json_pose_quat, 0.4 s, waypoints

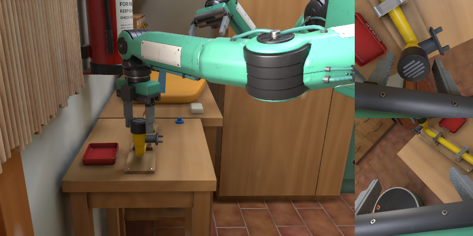R 407 -411 323, 41 66 -63, 70 -67 -25, 110. L 661 -143 123, 0 0 -100, -65 76 0, 62. Base. Camera 732 661 428, -20 -92 -33, -98 21 1
{"right": {"position": [0.407, -0.411, 0.323], "rotation": [0.269, -0.849, -0.306, -0.336], "gripper": 0.110}, "left": {"position": [0.661, -0.143, 0.123], "rotation": [0.000, -0.346, 0.938, 0.001], "gripper": 0.062}, "base": [0.000, 0.000, 0.000]}

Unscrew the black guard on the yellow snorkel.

{"left": {"position": [0.660, -0.143, 0.123]}}
